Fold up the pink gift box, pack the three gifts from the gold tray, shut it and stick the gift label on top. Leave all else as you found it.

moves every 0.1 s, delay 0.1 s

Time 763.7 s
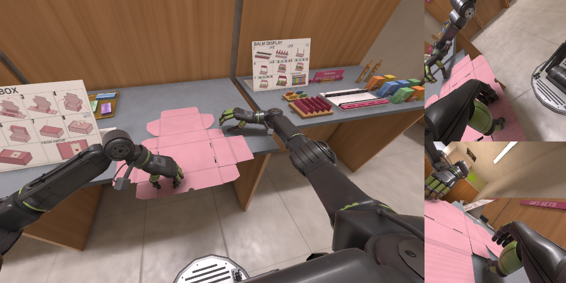C545 R515619388428569505431428505040t515519624i521574626m504575625r488575622l472577609e573587316 L463624317487599497404487477040t515481624i521426625m504426625r488425622l472423609e391586265

R481500495500499500500 L499508499
R482499495
R482499495500499500500
R485500496 L499498499
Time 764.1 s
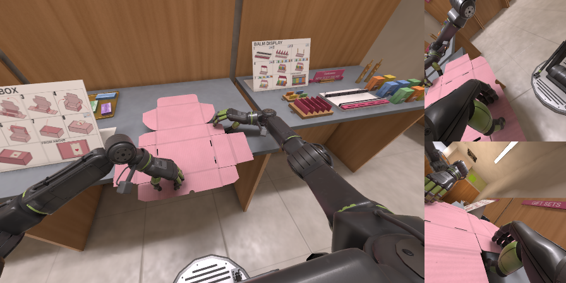C545 R508619387428569504431428504040t515519624i521574626m504575625r488575622l472577609e571589316 L464625317487599497404487477040t515481624i521426625m504426625r488425621l472423609e391587265

R491499497 L499490499e499492504
L500483500r500501500
L500480504
L498480511
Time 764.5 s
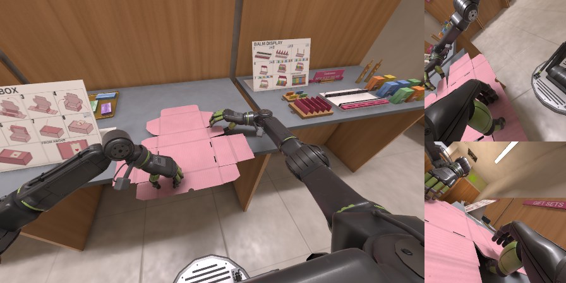C545 R506619387428569504431428504040t515519625i521574626m504575625r488575622l472577609e570590316 L463620317487599496404486477040t515481624i521426625m504426625r488425622l472423609e390583266

L496481524
L494483536
L492488545
L492494549
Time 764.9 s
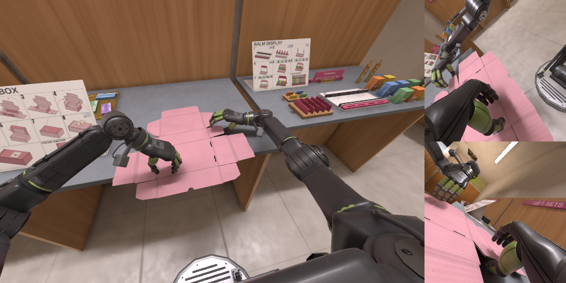C545 R506619387428569504431428504040t515519625i521574626m504575625r488575622l472577609e570590315 L460613335487599496404486477040t515481624i521426625m504426625r488426622l472423609e396579275

L492498547
L493502539
L496511524
L498517511
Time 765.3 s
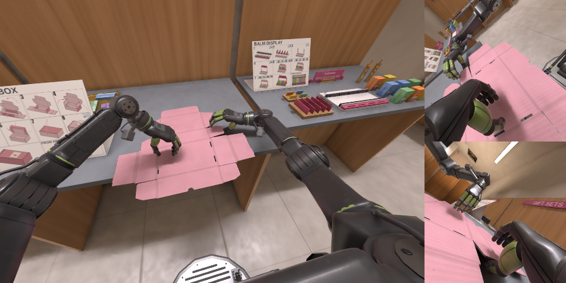C546 R506619386428569504431428504040t515519625i521574626m504575625r488575622l472577609e570590315 L458616349487599495404486477040t515481624i521426625m504426625r488426622l472423609e405577283

L499519503
L499516500
L499514499501500500500
L499512498
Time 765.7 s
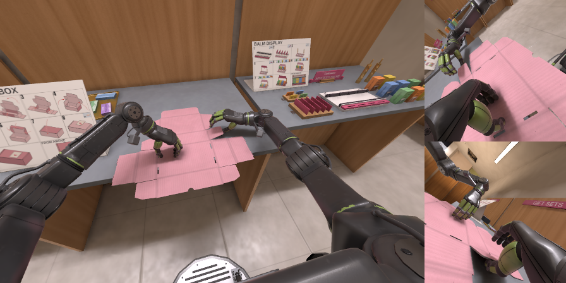C545 R506619387428569504431428504041t515519625i521574626m504575625r488575622l472577609e570590316 L458621351488599497403488478038t515481624i521428624m504427625r488426622l472423609e406580283

R499499499t500501500 L497512498
hold
Li500496502m500497501
Rt500502499 Li500495502m500496502
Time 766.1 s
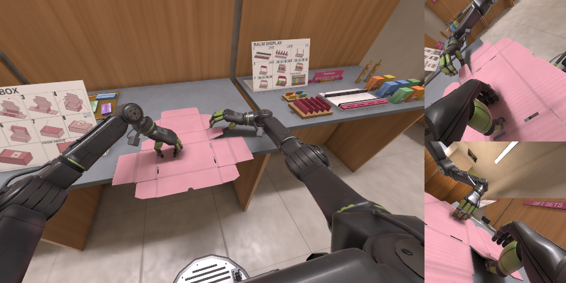C545 R506619387428569504431428504041t515519625i521574626m504575625r488575622l472577609e570590316 L458621351489599497403489478038t515481624i521429624m504428624r488426622l472423609e406580283

R497497499500499498500 L496512498
R491488497500498492500e509491503 L496514498i500494502m500496502
R484480495499497486500 L496516497i500493502m499495502
R479481493499497483500t501502500 L496516497
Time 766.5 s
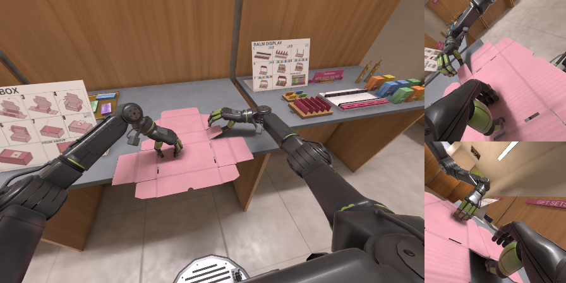C545 R503615386436577502423436502041t514519624i521574626m504575625r488575622l472577609e572586318 L458621352490599498403489477037t515481624i521429624m504428625r488426622l472423609e406580283

R474485494499497483500 Li499491502m499493502
R471490494500496483500 Li500490502
R469496493500496483500 Lm499492502
R469504493500497484500t502502501 Li500489502
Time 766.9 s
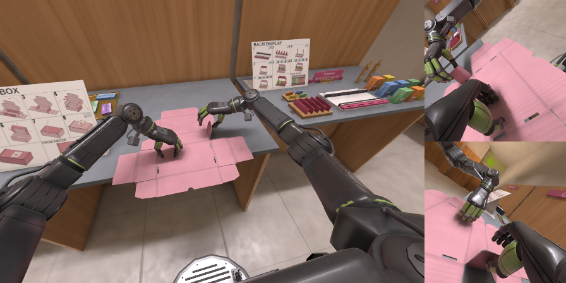C545 R492612383458591499409458498040t514519624i521574626m504575625r488575622l472577609e567579322 L459621352490599498403490477037t515481624i521429625m504428625r488426622l472423609e406581284

R471509494501497484500 Li500489502
R475515495501497484500 Li500488502m500492502
R479518496501497485500
R485517497501497489500 L497517498i499487502m500492502
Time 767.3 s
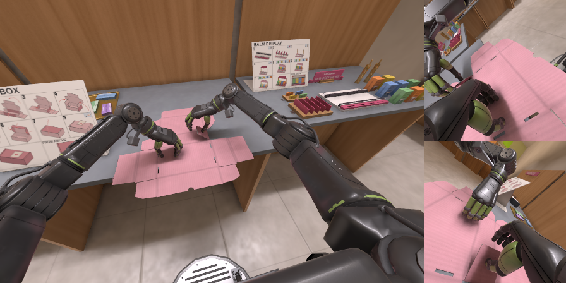C545 R482619381482598499402482492040t515520625i521574626m504575625r488575622l472577609e555574325 L459621352490599498403490477039t515481624i521428625m504426625r488426622l472423609e407581284

R490514498501498492500
Li499487502
R499503501500500499500t501501499 Li499487502
Li499486502
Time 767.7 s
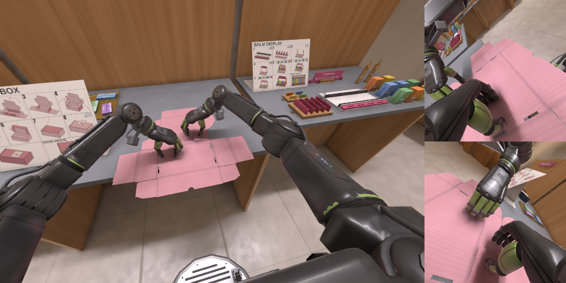C545 R480622380488599499401488491039t516520625i521574626m504575625r488575622l472577609e550573325 L459621352490599498403490478040t515481624i521428625m504425625r488426622l472423609e407581284

Rt500500499 Lm500494502
hold
Rt499499500 Li499485501
R501501501
R501501502 Li499484501m500495502
R501501502 Lm500496502
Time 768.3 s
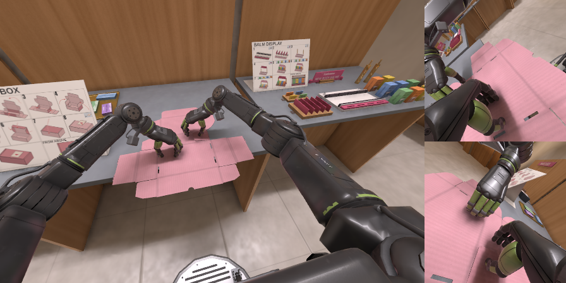C545 R480622381488599499401488491039t516520624i521574626m504575625r488575622l472577609e550573325 L458621352490600498403490478040t515481624i521428626m504424626r488426622l472423609e407581284

Rt499499501
Li499483500
Rt498499501
R505494502500501504500t498498500 L498517498m500497502
R513482504499502511500e526501500 L498515498i499482501
R520472504499503513500
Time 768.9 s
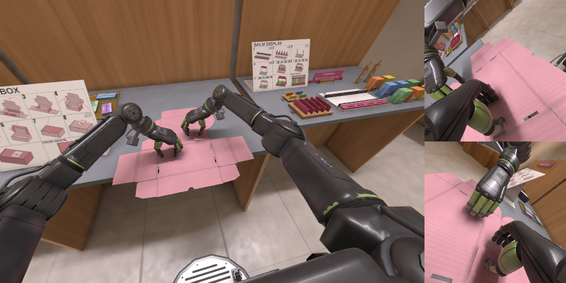C545 R483618381481598499402481492041t514519625i521574626m504575625r488575622l472577609e555573325 L459621352490599498403490478041t515481624i521426625m504424625r488426622l472423609e407581284

R523465502499503509500 Lm500498502
R524463496499503505500t500501500 Li499483500m499499502
R526461489500504504500t501501500 L498515498
R523472476500505504500
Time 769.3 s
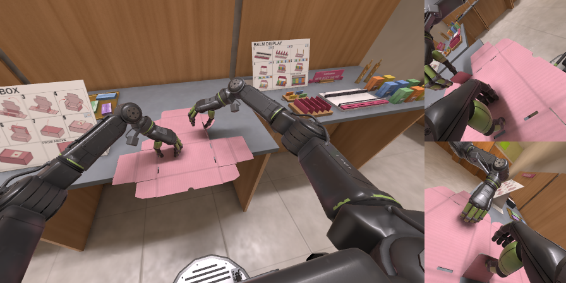C545 R491604381471596500404471497041t514519625i521574626m504575625r488575622l472577609e572571323 L458621352490599498403490478041t515481624i521426625m504424625r488426622l472423609e406580284

R518486463499506506500
R514495454500506508500e556511473 Lm500500502
R512498450500507509500e554508469 Li500485501
R509500447500507509500e548506467
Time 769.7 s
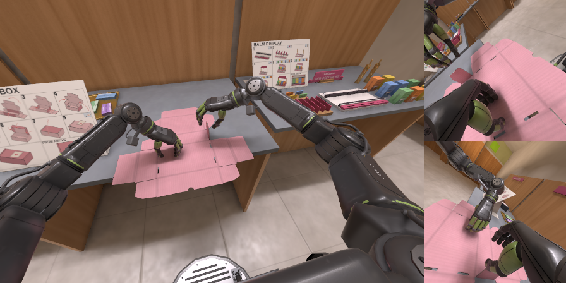C545 R499598365463593504408462506040t515519625i521574626m504575625r488575622l472577609e595575312 L458621352490599498403490478041t515481624i520424625m504425625r488426622l472423609e406580284

R505503446500506509500e541504467
R499507447501506510500e533503469 Li500485501m499500501
R493513449501506510500e526502473 Li500486501
R489516453501506509500e518502479
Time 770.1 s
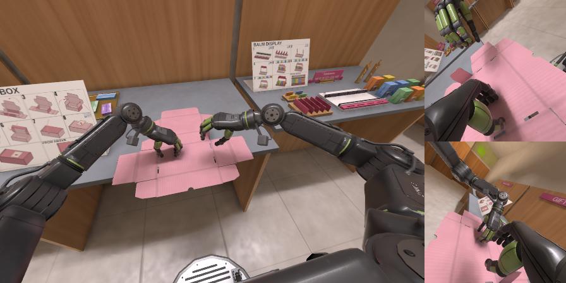C545 R500600342451586510415450515040t515519625i521574626m504575625r488575622l472577609e611576299 L458621352490599498403490478041t515481624i520425625m504425626r488426622l472423609e406581284

R487515459501505508500e510509484 Li501486501
R485515461501503508500e503525482
R485516463502503508500e498542475
R485518463502505508500e494549468 Li501487501m500501501
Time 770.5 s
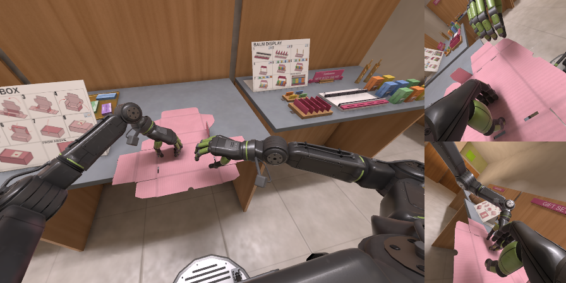C545 R494606324441579516423439520040t515519625i521574626m504575625r488575622l472577609e613587290 L458621352490599498403490478041t515481624i521424626m504425626r488426622l472423609e406580284

R488523468502505507500e492546465 Lm500501500
R491532478501505505500e491540464
R494538490501504502500 Li501488500
R495538500500503501500
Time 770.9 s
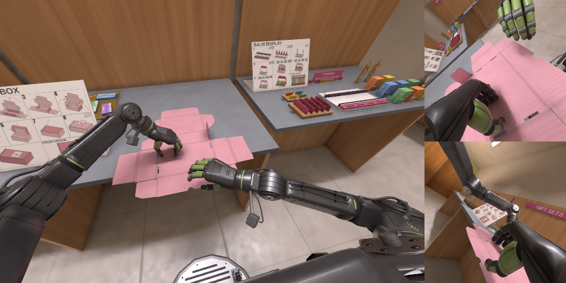C545 R490620312436573523431432524040t515519625i521574626m504575625r488575622l472577609e610604276 L458621352490599498403490477041t515481624i521424626m504425626r488426622l472423609e406580284

R495530510500503500500
R494515520
R493498521500504499500 Li501489501
R494481514499509498500
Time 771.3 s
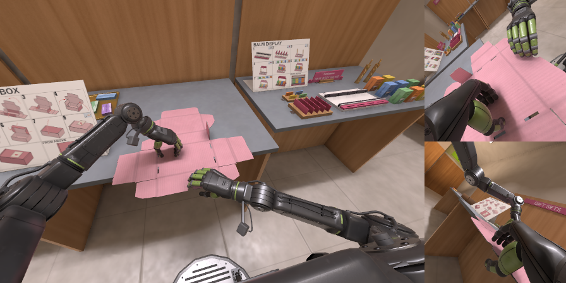C545 R487627318437573526432432527040t515519625i521574626m504575625r488575622l472577609e605608276 L458621352490599498403490477040t515481624i521425625m504426625r488426622l472423609e406580284

R497473507498513497500 L497514497i501489502
R498470507498516496500
R498472511498517496500t499503500
R498474516498518496500t498505500
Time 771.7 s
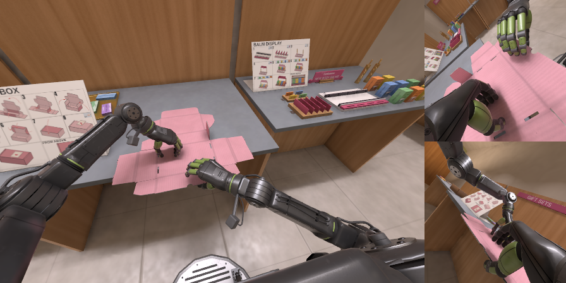C545 R487617322446577535436436542044t516515625i521574626m504575625r488575622l472577609e593620268 L458621352490599498403490477040t515481624i521425625m504426626r488426622l472423609e406580284

R497478519497518496500t498506499 Li501490501
R497481522497518496500t498508499
R497485525497518496500t498509499 Li501491501
R496490527496518496500t498510499
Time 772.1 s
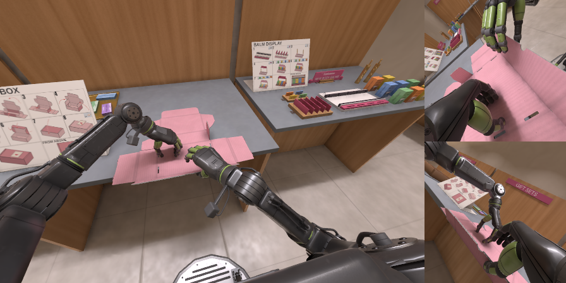C545 R487608332463582544449442564045t517515625i521574626m504575625r488575622l472577609e573627271 L458621352490599498403490477041t515481624i521424626m504426626r488426622l472423609e406580284

R496495528496517497500t497511498e462501519
R496500529496517497500e475494526 Li501492501
R496505529497515497500t496511498e485490528
R496509527498511498500t496510498e492491521 Li501493501m500500499
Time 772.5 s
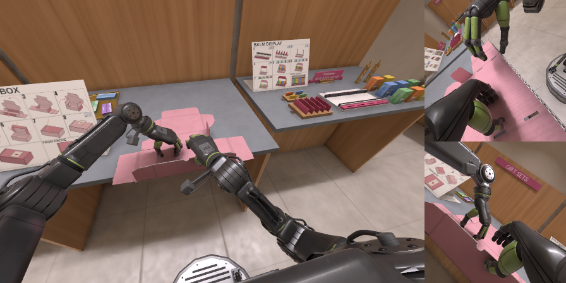C545 R485608343478586547464449578041t516519624i521574626m504575625r488575622l472577609e561626280 L458621352490599498403490477041t515481624i521424626m504426626r488426622l472423609e406580284

R498509521499507499500e495495512
R499506511
Li501493501
Rt500503500
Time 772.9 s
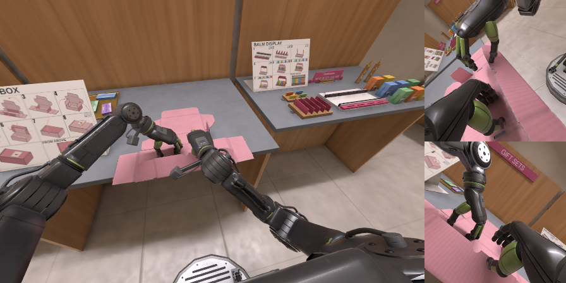C545 R485610348482586547469450581036t513523623i521574626m504575625r488575622l472577609e559625283 L458621352490599498403490477041t515481624i521424625m504426625r488426622l472423609e406580284

Li500494502
R501500495500496500500t501501501
R503495481502490501500t501500501 Lm500500501
R505495470503485501500t502498501 Li501494501
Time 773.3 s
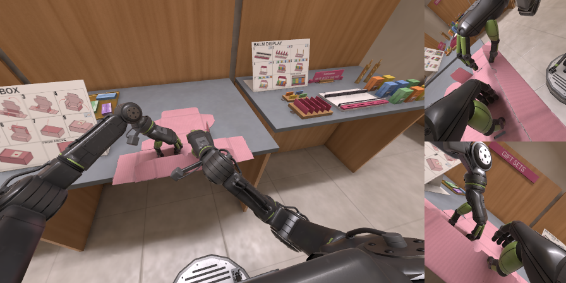C545 R485608343477585547462448576035t513524624i521574626m504575626r488575622l472577609e562625283 L459620352490600498403490477040t515481624i521425626m504426625r488426622l472423609e406580284

R505500466504483502500t502497501
R510506471502482501500t502497500 Li501494500
R519510482498484498500t501497500
R529510494493486494500t500497500
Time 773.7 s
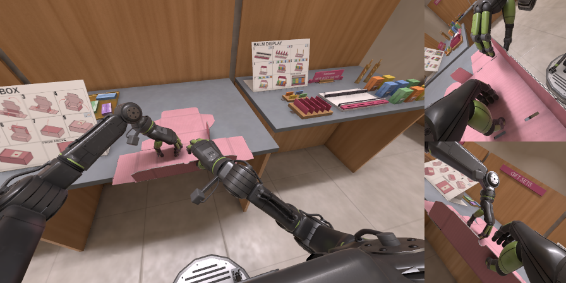C545 R491610333467585540445448565039t516521624i521574626m504575625r488575622l472577609e580622278 L458621352490599498403490477040t515481624i521425625m504426625r488426622l472423609e406580284

R537510504489489490500e553463518
R541508511488491489500
R542508514488493489500 Li500494501m500499500
R538509515490494491500
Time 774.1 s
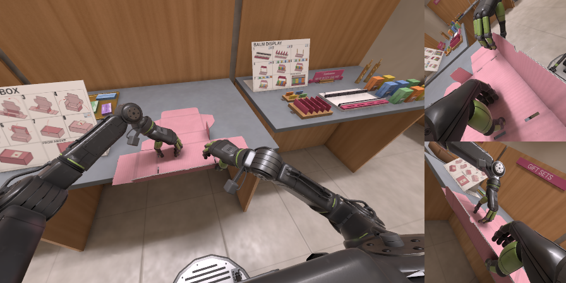C545 R509615337477595522430468564040t515519625i521574626m504575625r488575622l472577609e601606285 L458621352490599498403490477040t515481624i521426625m504426625r488426622l472423609e406581284

R531508518494495495500
R519507521496492498500
R504504522496487498500
R492501521495484499500
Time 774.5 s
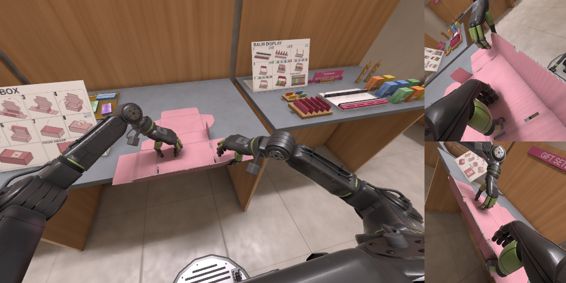C545 R516617344479597513421475556041t516519625i521574626m504575625r488575622l472577609e608596288 L458621352490599498403489477040t515481624i521426625m504426625r488426622l472423609e406581284

R487500518495482499500
R485500514495482499500t499502500 Lm500498500
R482500511495482500500 Li501494502
R480500508495481500500
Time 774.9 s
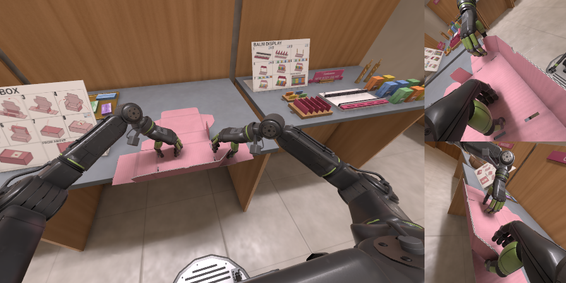C545 R509618350478597497407480532042t515518625i521574626m504575625r488575622l472577609e599595298 L458621352490599498403490477040t515481624i521426625m504425625r488426622l472423609e406581284

R479500505495481500500t499503499
R479500501495482500500t499503499 Lm500501501
R479500498495482501500 Lm500501500
R480500494495482501500
